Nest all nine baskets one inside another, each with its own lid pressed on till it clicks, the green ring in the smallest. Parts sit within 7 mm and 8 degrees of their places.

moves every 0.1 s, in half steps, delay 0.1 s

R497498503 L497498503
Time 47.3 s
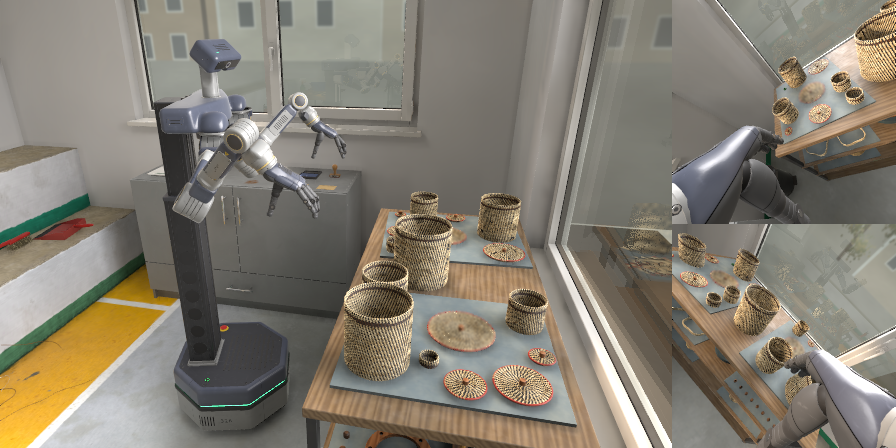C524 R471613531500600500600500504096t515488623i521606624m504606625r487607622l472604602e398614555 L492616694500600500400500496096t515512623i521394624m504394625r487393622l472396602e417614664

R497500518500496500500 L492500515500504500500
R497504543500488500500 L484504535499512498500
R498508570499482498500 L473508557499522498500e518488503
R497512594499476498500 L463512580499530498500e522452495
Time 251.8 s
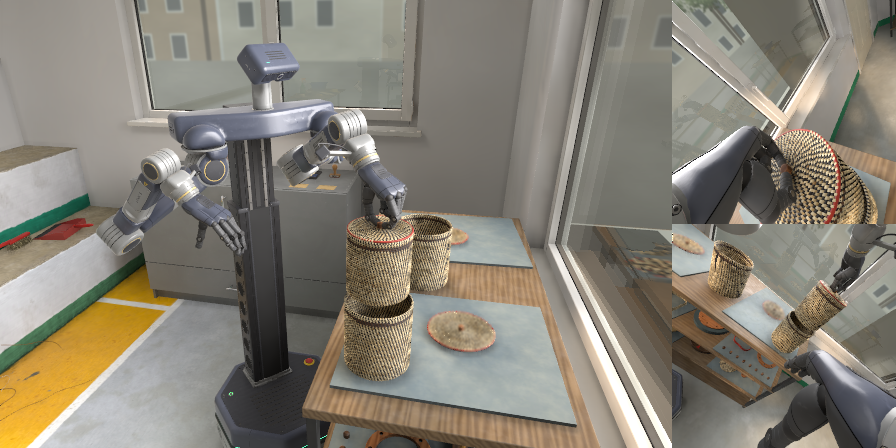C524 R428625507503600500597497477096t515488623i521606624m504606625r487607622l472604602e352629536 L525601476504600495432506573002t519466607i518443609m507455563r490457556l478458551e473589559

L501506506
L501518506497500499500
L500524504
L500520504498500501500
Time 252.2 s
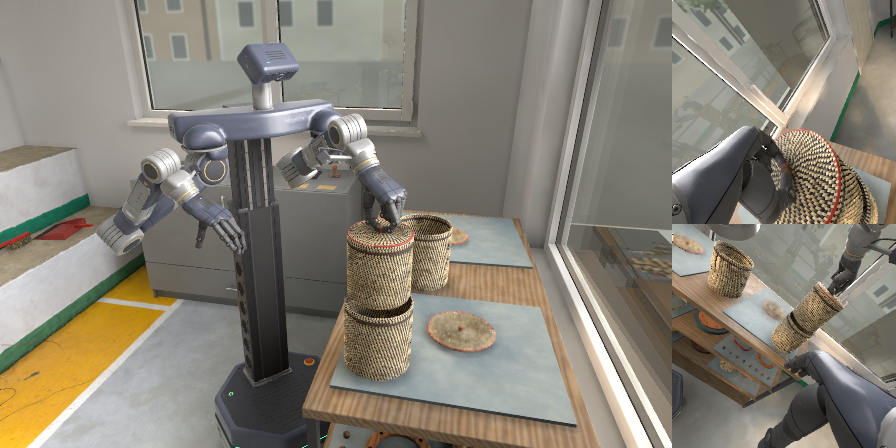C524 R428625507503600500597497477096t515488623i521606624m504606625r487607622l472604602e352629536 L526605476504600494432507573002t519466607i518443609m507455563r490457556l478458551e472592559

L500520504
L500516504
L500508504
L500500504
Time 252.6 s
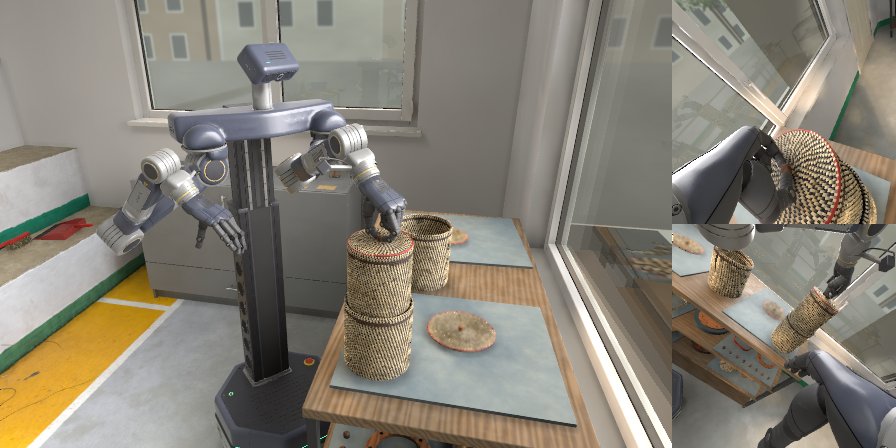C524 R428625507503600500597497477096t515488623i521606624m504606625r487607622l472604602e352629536 L526610476504600494432507573002t519466607i518443609m507455563r490457556l478458551e471595560

hold
hold
L501516506
L501538506
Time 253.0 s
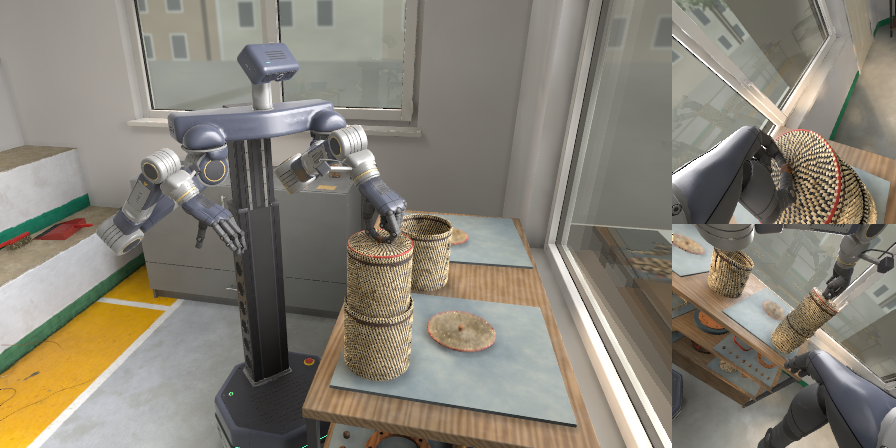C524 R428625507503600499597497477096t515488623i521606624m504606625r487607622l472604602e352629536 L526611476504600494432507573002t519466607i518443609m507455563r490457556l478458551e471596560

L500560504e488534507
L499568503e489540509
L499574503e492544510
L500574504e495544510
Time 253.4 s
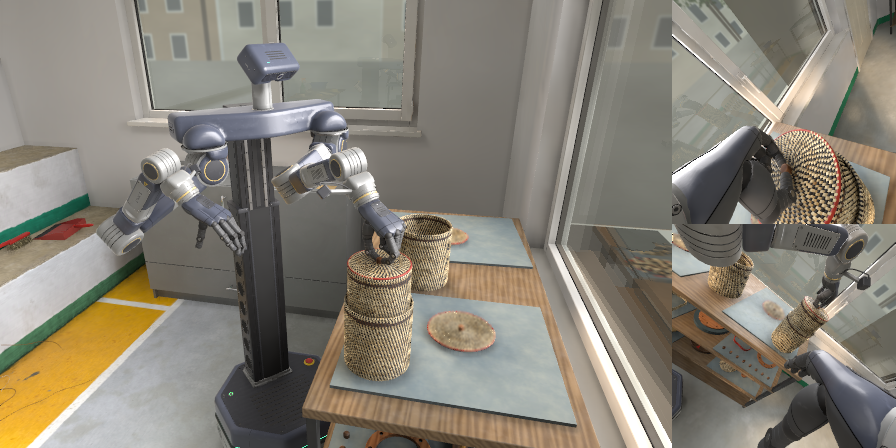C524 R428626507503600500597497477096t515488623i521606624m504606625r487607622l472604602e352629536 L526627476504600494432507573002t519466607i518443609m507455563r490457556l478458551e468605562

L500572504e498540508
L500566504e499538510
L500552504e499530510
L500536504
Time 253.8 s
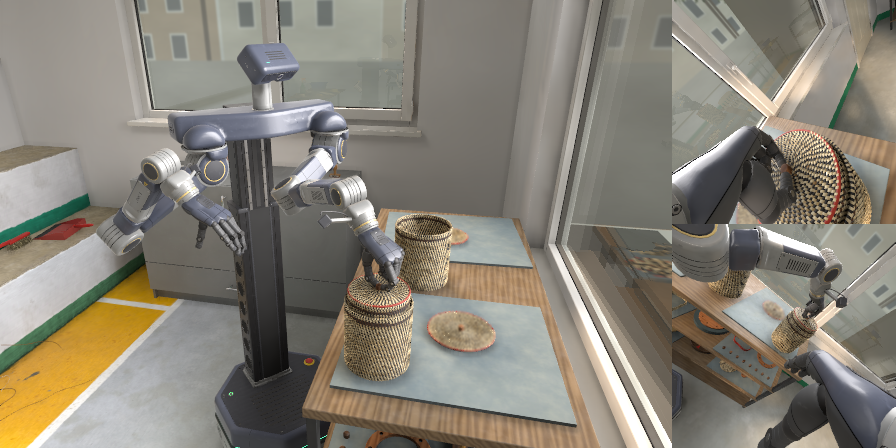C524 R428625507503600500597497477096t515488623i521606624m504606625r487607622l472604602e352629536 L526642476504600494432507573002t519466607i518443609m507455563r490457556l478458551e467614564

L499522503
L499516506
L500512504
L500512504
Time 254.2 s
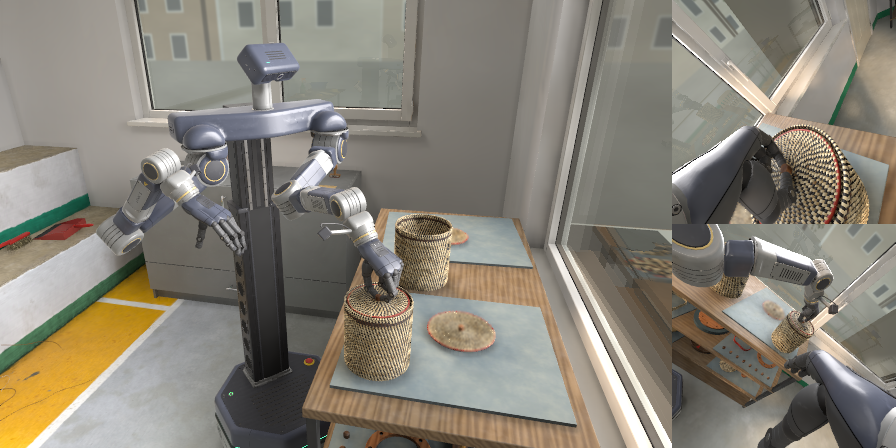C524 R428625507503600500597497477096t515488623i521606624m504606625r487607622l472604602e352629536 L525647476504600494432507573002t519466607i518443609m507455563r490457556l478458551e467616565

L500508504
L500506504t500488494i502511493
Lt500496498i501504498
L500498504t500501500i500499500
